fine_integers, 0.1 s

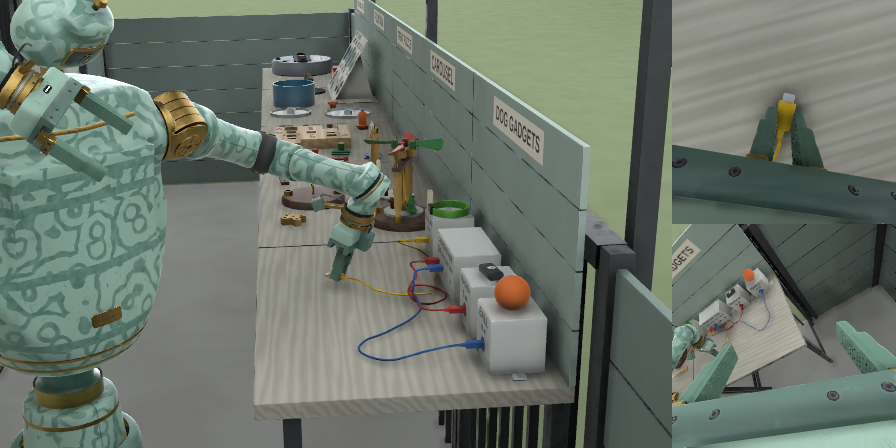R 384 -116 441, 51 60 -61, 55 -78 -31, 110. L 221 521 31, -32 -8 -94, -26 97 1, 17. Camera 1413 -811 712, -64 71 -31, 75 66 -2
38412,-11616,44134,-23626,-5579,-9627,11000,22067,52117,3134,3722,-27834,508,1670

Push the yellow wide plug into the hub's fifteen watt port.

38396,-11631,44136,-23632,-5563,-9632,11000,22826,52565,4089,6511,-27352,998,0
